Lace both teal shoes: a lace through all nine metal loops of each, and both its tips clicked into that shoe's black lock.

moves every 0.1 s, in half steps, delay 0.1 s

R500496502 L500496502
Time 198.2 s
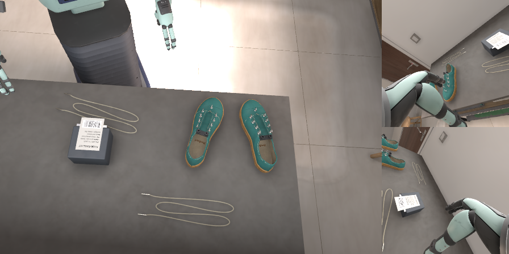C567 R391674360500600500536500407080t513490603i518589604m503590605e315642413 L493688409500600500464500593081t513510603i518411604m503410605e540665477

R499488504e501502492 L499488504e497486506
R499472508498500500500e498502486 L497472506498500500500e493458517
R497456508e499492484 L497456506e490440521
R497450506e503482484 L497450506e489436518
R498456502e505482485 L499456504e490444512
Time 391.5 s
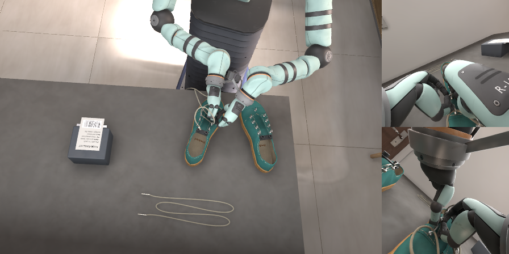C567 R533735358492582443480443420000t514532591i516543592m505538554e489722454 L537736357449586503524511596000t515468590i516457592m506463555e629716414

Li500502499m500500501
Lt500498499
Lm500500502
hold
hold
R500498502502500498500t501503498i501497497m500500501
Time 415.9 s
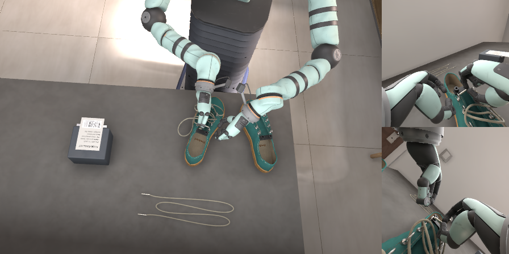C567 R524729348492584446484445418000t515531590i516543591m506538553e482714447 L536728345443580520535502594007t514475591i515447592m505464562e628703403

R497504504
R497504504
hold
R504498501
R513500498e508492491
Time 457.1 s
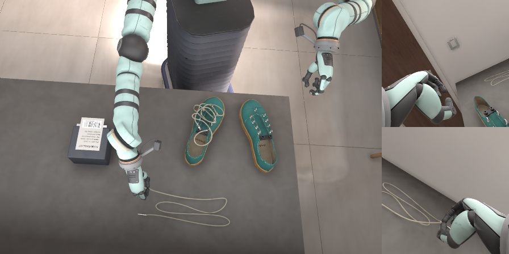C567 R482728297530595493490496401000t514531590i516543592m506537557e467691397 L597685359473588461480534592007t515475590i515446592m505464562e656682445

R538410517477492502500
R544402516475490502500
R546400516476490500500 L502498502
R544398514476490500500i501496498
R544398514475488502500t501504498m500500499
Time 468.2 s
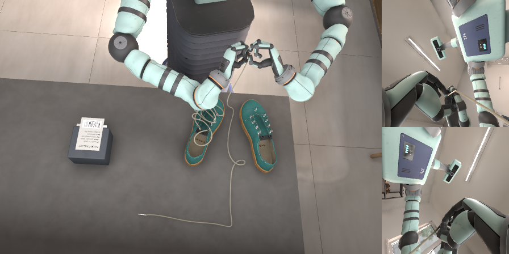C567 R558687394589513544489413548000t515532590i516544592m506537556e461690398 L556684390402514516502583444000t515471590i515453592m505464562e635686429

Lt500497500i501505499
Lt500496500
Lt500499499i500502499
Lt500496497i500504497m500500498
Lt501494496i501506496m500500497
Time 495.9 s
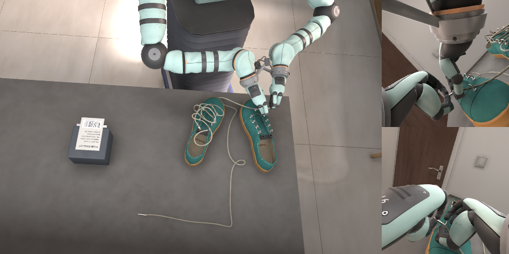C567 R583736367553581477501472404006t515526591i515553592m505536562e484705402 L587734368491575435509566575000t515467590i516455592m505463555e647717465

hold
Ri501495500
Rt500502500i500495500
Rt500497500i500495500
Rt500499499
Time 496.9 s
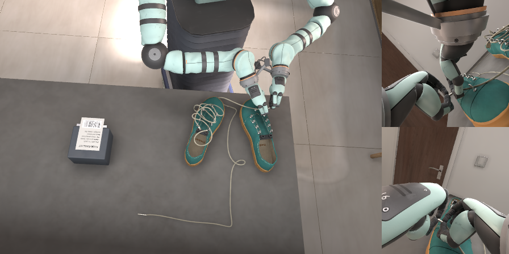C567 R583736367553581477501472404000t515532590i516543591m506537560e484705403 L587734368491575435509566575000t515467590i516455592m505463555e647717465

Rt501508496
Rm500500497
Rt501504498i501497498
Lt500497498i501502499
Lt500499499i500501500
L498496500504498501500t500501500i500499500
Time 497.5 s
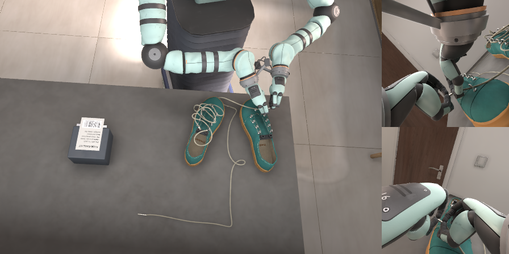C567 R583736367553581477501472404000t515532590i516544591m506537556e484705403 L587734368491575435509566574000t515467590i516455592m505463555e647717465

hold
L500496502t500502500i499497500
Rm500500501 L505490509t500503500i499497500
L510484514t500506500i499494500m500500501
L514482513501502506500i499494500m500501504
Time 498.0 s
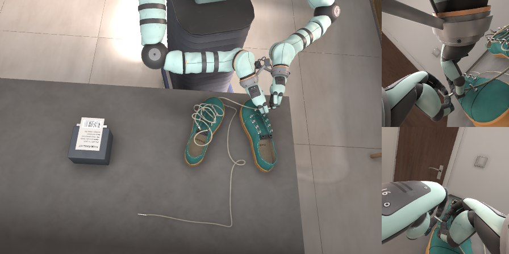C567 R583736367553581477501472404000t515533590i517544591m506537556e484705403 L587733368492576436508565576000t515469590i515453592m505463555e648717465

R498496502 L513484508502504514500e523482508
R490490496505502509500 L506490503503506521500m500500505
R483484491509506520500e511474486 L500496498502508525500
R482482489512508526500 L499500496502508527500m500500502
R481484491514508527500 L497502493502506525500m500500502
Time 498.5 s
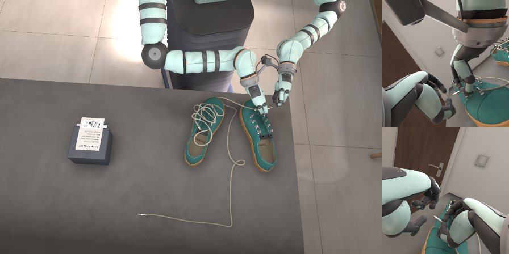C567 R580734366545587479501476403000t515533590i517544591m506537557e486701400 L589731369475575438501564577006t515474590i515447592m505464561e652714468

R481492493514506527500 L494508489502506525500
R481498491513506529500 L492510486502506525500
R483504491512506526500 L492510486502506525500
R487510494510506524500 L494508489502506523500
R492506497508504515500 L495504495502504513500
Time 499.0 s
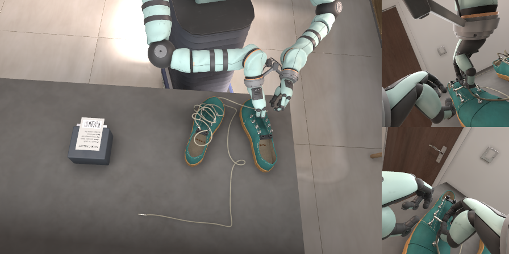C567 R575735363520597489499488401000t515533590i517544591m506537557e492698399 L588733366455568442491561578007t515474590i515447592m505464562e649717469

L498500500
hold
hold
hold
R496490501 L497496504
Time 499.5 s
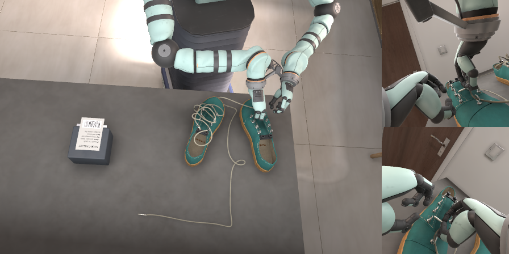C567 R575736363515598491499491400000t515533590i517544591m506537557e493697399 L587734365452566443490560579007t515475590i515447592m505464562e649718469

R494482501 L499494504
R492478501 L499492506
R491482503500502502500e499488494
R495496503498504510500 L495496503
R499508504499506520500 L494500501
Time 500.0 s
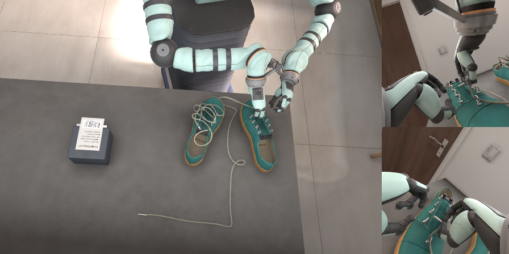C567 R573733363512599490497490401000t515533590i517544591m506537557e494695398 L587733366452566443490560579007t515475590i515447592m505464562e649717469

R503514505500506522500 L494500499500500502500
R501514504501506520500 L496500499
R499506504500504512500
hold
hold
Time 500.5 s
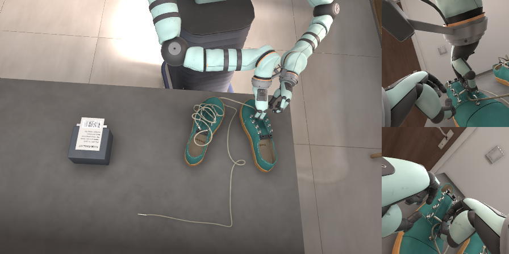C567 R573736363497599490495490401000t515533590i517544591m506537557e501695399 L587734366451566443489560579007t515475590i515447592m505464562e648718469

hold
R500500500 L495500495508502499500
R502504500t500505498i500495498m500500499 L492504488518504499500
R508504499 L488506486522506500500
R516502501t500504498i500496498 L488508488520506499500
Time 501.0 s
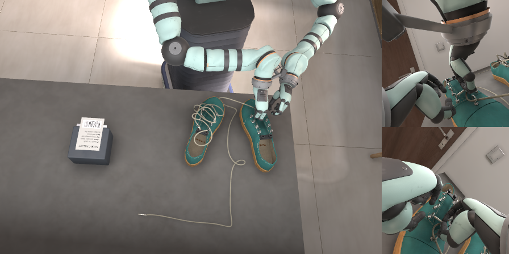C567 R575737363498599490495490401000t515533590i516543592m506537556e502696400 L585736364450572452491552585007t515474590i515447592m505464562e651712463

R520500503 L490508490512504500500
R518500503 L491506494506502499500t500498500i501503500
L494502499504500499500t500496500i501505500
Rt501505497 L496498499504500499500t500496500i501505500
R498496502t501506497i501495497 Lt500497500i500505500
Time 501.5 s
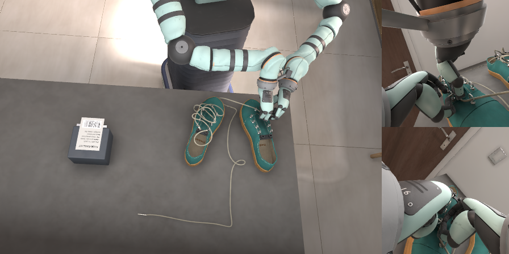C567 R578738363497599490495490401000t515533590i516543592m506537556e506695401 L584738362449575458493545589002t515471590i516451592m505464563e651708458

Lt500498500i500505500
Rt501504498i501496498 Lt500498500i501505500
Lt500501499i500501499
Lt500499499i500502498m500500499
Lt500498498i500502498m500500498
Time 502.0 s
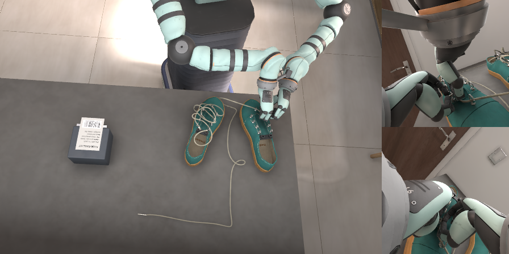C567 R578738363498599490495490401000t515533590i516543592m506537556e506695401 L584738362449575458493545589000t515470590i516456591m505464562e651708457

Lt501496498i501504498m500500497
Lt501496499m500500497
Lt501495498i501504498m500500497
Lt501494498i501505498m500500497
Rm500500501 Lt501493497i501506497
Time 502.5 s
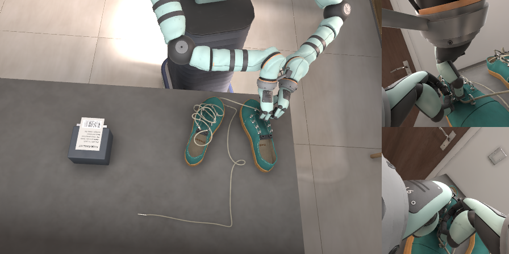C567 R578738363498599490495490401000t515533590i516543592m506537556e506695401 L584738362449575458493545589000t515469590i517457591m505464558e651708458

Lm500500497
Lt500492496i500507496
Lm500500498
Rt500505497 Lt500494497i499506497
Lt501498499i500502499
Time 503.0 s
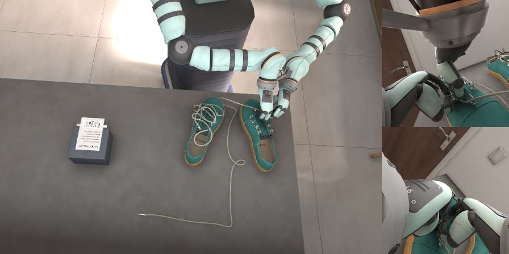C567 R578738363498599490495490401000t515533590i516543592m506537557e506695401 L583738362449575458493545589000t515469590i517457592m505464555e651708457

Lt501500500i501500500m500500501
Lt501501500i502499500
Lt500502500i501498500
Rt501506497i501495496m500501499 Lt500503500i501497500
Lt500506500i500492500m500500502
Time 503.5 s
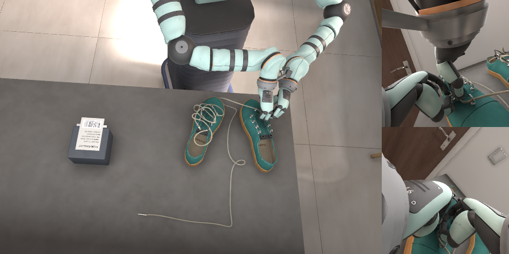C567 R578738363498599490495490401000t515533590i516544592m506537557e506695401 L584738362449575458493545589000t515471590i518456591m505464555e651708457

Rt501507496i501493496m500500498 Li499489500m500500504
Lt499502500i497489500m500500505
Rt501508496m500500498 Li497496500m500500504
R498496502 Li498501500m500500503
L498500502
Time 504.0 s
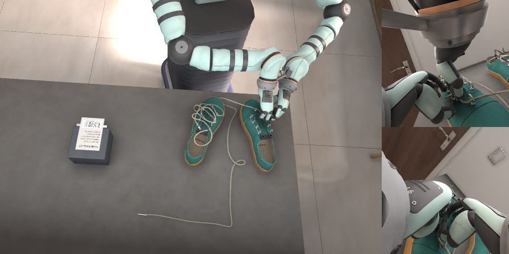C567 R578738363498599490495490401000t515533590i518543592m506537554e506695401 L583738362449575458493545589007t514474590i515445591m505464561e651708457

L498502500t500498500
Lt500496500i500505500
hold
Li500505500
Lt500498500i500505500
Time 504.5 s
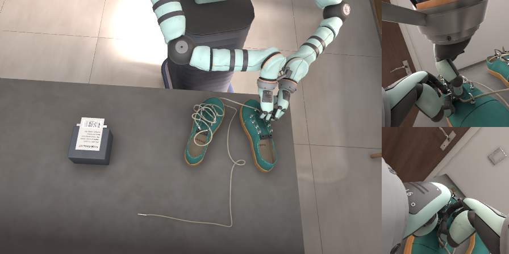C567 R578738363498599490495490401000t515533590i518543592m506537554e506695401 L583739362449575458493545589001t514471590i515451592m505464562e651708457

Lt500503500i500505500
Li500505500
Ri500492495m500501499 Lt501500500i500500499
Lt501495498i501502498m500500499
Lt500498500i500502500m500500501
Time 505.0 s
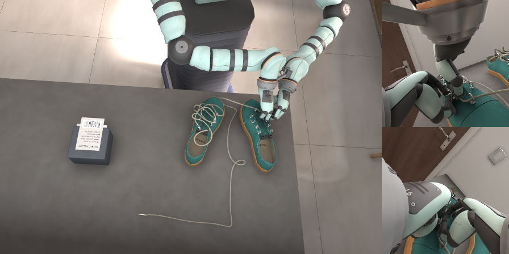C567 R578738363498599490495490401000t515533590i517543592m506538553e506695401 L583739362449575458493545589001t515473590i516455591m505464562e651708457

Lt500495500
Lt500499500i500499500m500500501
Lt501496498i501502498m500500498
Lt501494497i501505496m500500497
Lt501494497i501506496
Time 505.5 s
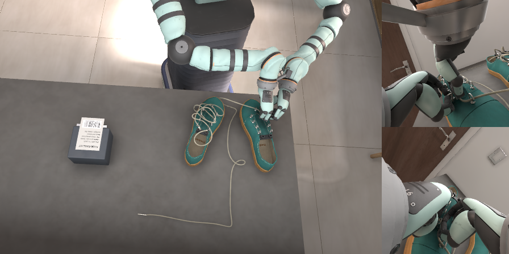C567 R578738363498599490495490401000t515533590i516543592m506538553e506695401 L583739362449575458493545589000t515469590i516457591m506464561e651708457

Lt500493497i501506497m500500497
hold
Lm500500497
Lt501493497i501506497m500500497
Li501507497
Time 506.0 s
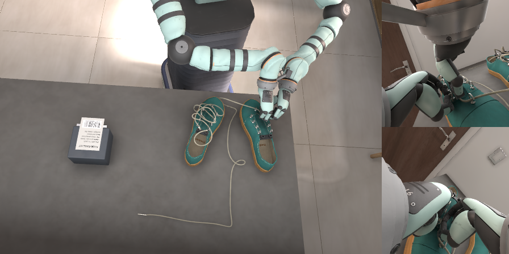C567 R578738363498599490495490401000t515533590i516543592m506538553e506695401 L583739362449575458493545589000t515468590i517457591m506464557e651708457

R498496502502500500500t501505497i501496497m500499502 Lm500500497
R498496502504500501500t500498499i500503499m500499505
Rt500493500i499509500m500498507
R498496502t500492500i499510500m500500505
R500486502501500496500t500494501m500500505 Lm500499499
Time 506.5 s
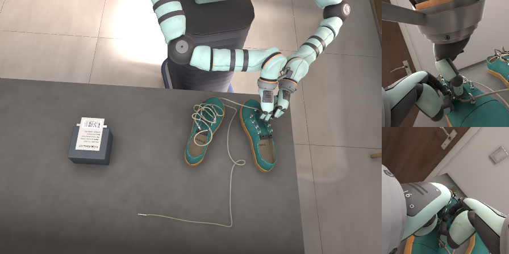C567 R579738363497600492495492400003t515528590i515551592m506536559e506695401 L584739362449575458493545589000t515468590i516458591m506464554e651708457

R502474502501500492500i499503500
R504474503501498484500 L510498502
R506482501500496474500 L524500502
R510490502501494468500i500499500e465504492 L526496502499500492500
R510492502501494468500e466506494 L522490504497500481500e517470493
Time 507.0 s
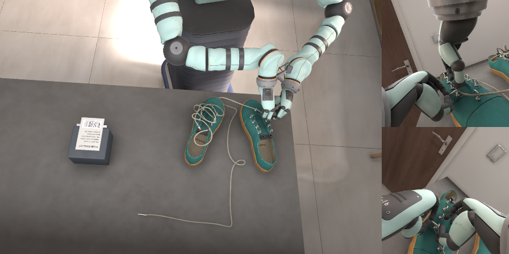C567 R581733363516599493496494400007t515525591i515554592m506537562e500695399 L588739362451577458494545589000t515468590i516458591m506463553e653706458

R510494502501496468500e468510499 L520484503496498473500
R510494500501496468500 L515480505495496471500
R508494499501496468500 L513480506493498468500
R508494501501496470500 L511482504495498471500
R504496501499498482500 L508488503497498481500
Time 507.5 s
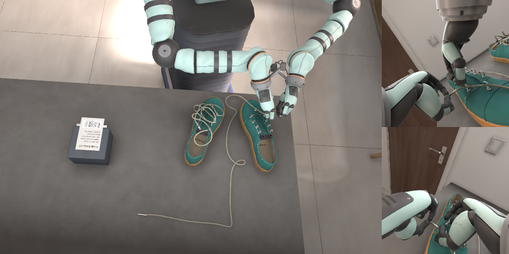C567 R585732363544590496498496400007t515525591i515553592m506537562e492699400 L593735362474585453505549587000t515468590i516458591m506463553e656699457

hold
R498498502500500498500
hold
L498496502
R500498502500500502500
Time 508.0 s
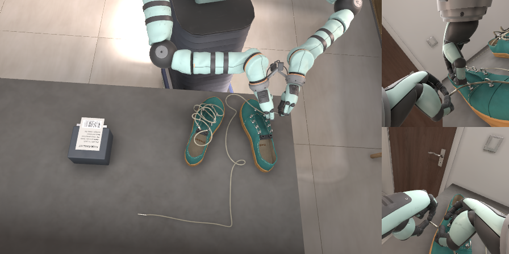C567 R586732363547588496499496400007t515525591i515553592m506537562e491700400 L594735363476585453506550587000t515468590i516458591m506463553e657699457

R506502503505506509500
R513508504509514518500
R515514505507514519500
R515516505506510515500t500502500i500498500
R508510503505506509500t500505500i501495500
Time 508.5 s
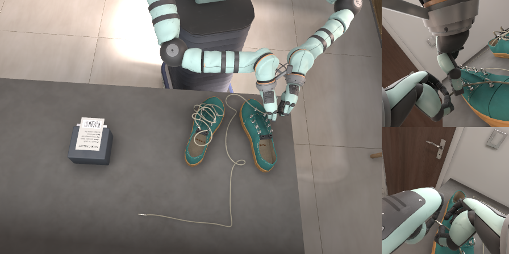C567 R589735363536593497491500400007t515525591i515553592m506537562e500698401 L594735363476585453506550587000t515468590i516458591m506463553e657699457

R500502502504502503500
Ri501495500
R496496501502500498500t500502500i500495500
Rt500502500i500495500
Rt500499500i500499500
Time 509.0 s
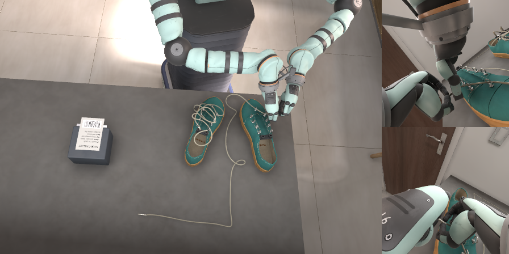C567 R589736364534594500489504401000t515530591i516545592m506537562e503698402 L594735362476585453506550587000t515468590i516458591m506463553e657699457

Rt500501498i500499498m500500499
Rt501505497i501496497m500500497
Rt501507496i501494496
Rt500507497i501494497m500500497
Rm500500497 Lt501494497i501505497
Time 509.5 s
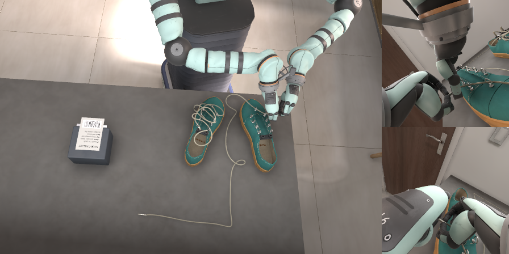C567 R589736364534594500489504401000t515531590i516543590m506537560e503698402 L594735363476585453506550587000t515468590i516458591m506463553e657699457

Rt501505498i501496498 L498496502502500498500t500498499i500502499
Rm500500497 L498496502504500499500t500501500i500499500
Ri501497499 L498498502
Rt500504499i500497499m500500497 L500496502t500502500i500498500
L505490505t500503500i500498500
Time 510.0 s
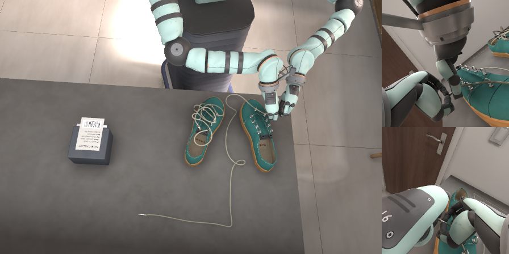C567 R589736364534594500489504401000t515531590i516544591m506537555e503698402 L594735363477586455506548588000t515470590i516456592m506463553e657697456

Rm500501498 L515484507t500505500i499494500m500500501
L527482507501502504500t500506500i499491500m500501505
R498494502 L535482506501506508500t500503500m500500505
R498480502m500500501 L534486504500506510500m500500505
R498464502498500500500 L528492501501504508500m500500505
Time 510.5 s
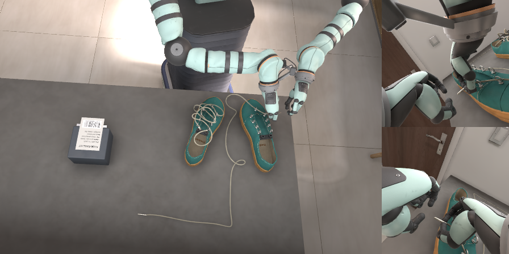C567 R589735364534594500489504401000t514531590i516544591m506538554e503698401 L602731364471585456506548588007t515475590i515447592m506463558e662692460

R496446501494500501500e500476488 L516496501501502506500
R495432503491498503500 L504496501500502502500
R493420503483496503500
R491410503475496504500 Lm500500501
R491408505471494505500
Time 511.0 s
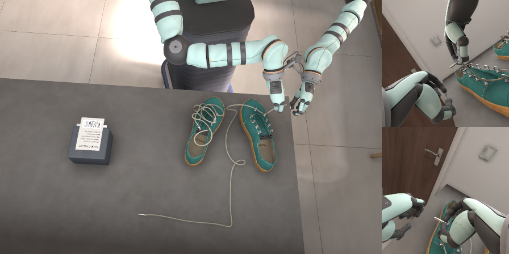C567 R588716363532594488491490401000t514531590i516544591m506538554e502691398 L604731364468584456507548588007t515475590i515446592m506464562e663691461

R491406505469494505500e496462485
R489406502467494504500e494458485
R489408502467494504500e496460487
R489408504469494505500e496460489
R489406504469494505500e496458489
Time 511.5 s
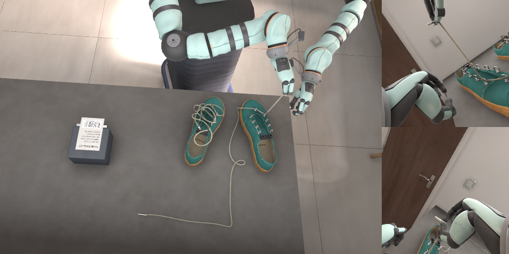C567 R586691363529588462498460408000t515533590i516542591m506538554e501680394 L604731364468584456507548588007t515475590i515446592m506464562e663691461

R489406502467494504500e493456491
R489408502467494504500e493456491
R489424502473496504500e493462493
R493462503
R498488502496500501500
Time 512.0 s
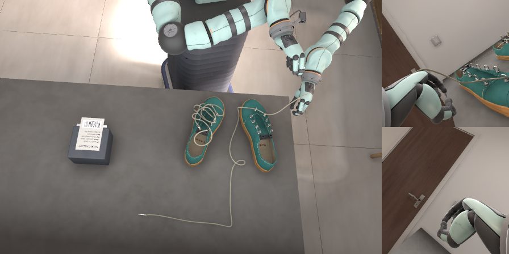C567 R584670363528577443504439421000t515533590i516542591m506538554e499670392 L604731364468584456507548588007t515475590i515446592m506464562e663691461

R498498502
Rt500501500i500499500m500500501
R498496502m500499502
R498500502500500498500m500500502
R497514504505498493500t500499500i500502500
R499532506509494485500t500495500i499507500m499501503
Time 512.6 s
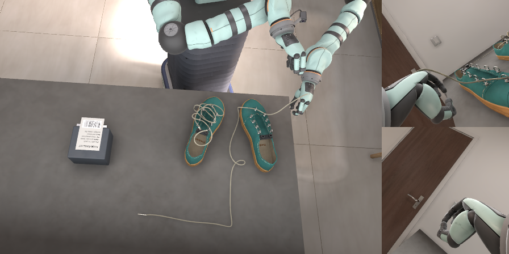C567 R584671363529577443504439421000t515533590i516543591m506537556e499672392 L604731364468584456507548588007t515475590i515446592m506464562e663691461

R499546506512492478500t500493500i499510500m499499506
R499558506516490476500m500498504e469538501
R501562508517490474500m500499503e467538503
R501562508517490472500e469542505
R501562508517490472500e468544509
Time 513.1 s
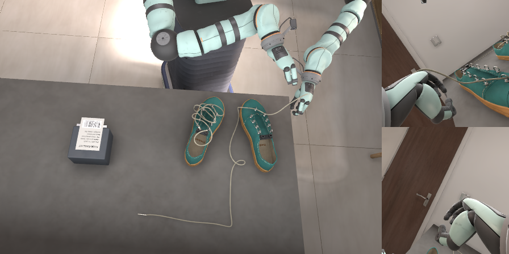C567 R586685364547576454499449414005t515526590i515553591m505536561e493680393 L604731364468584456507548588007t515475590i515446592m506464562e663691461

R501562508517490474500e468542511
R501562506517490474500e469540513
R503562507517490472500e471542513
R507560505515490472500e477542514
R511560504515490474500e483540517
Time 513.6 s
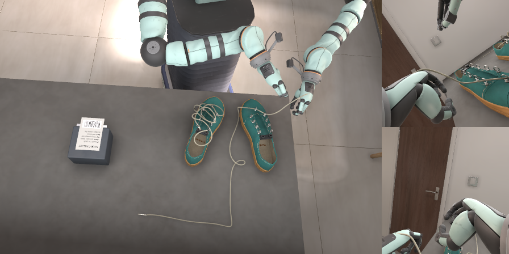C567 R588704366571565473496465406006t515526590i515553591m505536562e484695397 L604731364468584456507548588007t515475590i515446592m506464562e663691461

R516556501517490474500e491538519
R520552499517490474500e499536518
R518542499514492478500e506530515
R514528498509494483500e508520512
R508512499
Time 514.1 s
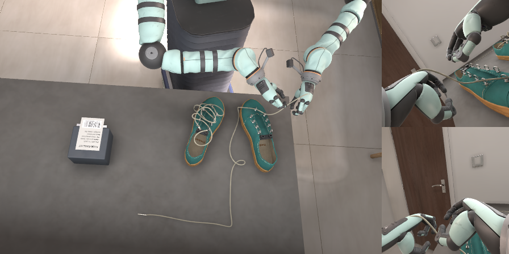C567 R593718367584552487498479402006t515526590i515553591m505536562e483702400 L604731364468584456507548588007t515475590i515446592m506464562e663691461

hold
hold
hold
hold
hold
R498498502
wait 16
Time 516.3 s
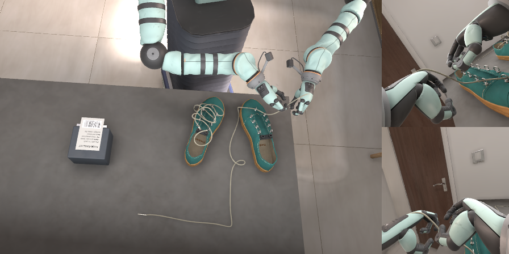C567 R595720366586549489498480402006t515526590i515553591m505536562e484704401 L604731364468584456507548588007t515475590i515446592m506464562e663691461

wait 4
R508502499
R516506499
R518508499
R516506499e521512508
R508502499
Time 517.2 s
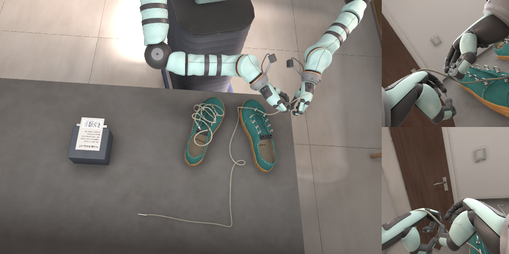C567 R599722366586549489498481402006t515526590i515553591m505536562e488705403 L604731364468584456507548588007t515475590i515446592m506464562e663691461

hold
hold
Rt500503500i500498500
Rt500505500i500496500
Rt500505500i500496500
Ri500495500
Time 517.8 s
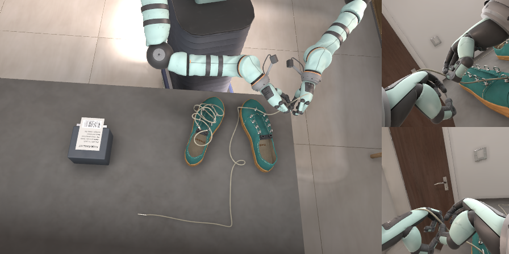C567 R599722366586549489498480402001t515530590i515550591m505536562e488706403 L604731364468584456507548588007t515475590i515446592m506464562e663691461

Rt500502500i500495500
Rt500502500i501495500
Rt500503500i501495500
Rt500503500i501495499
Rt500504500i500495499
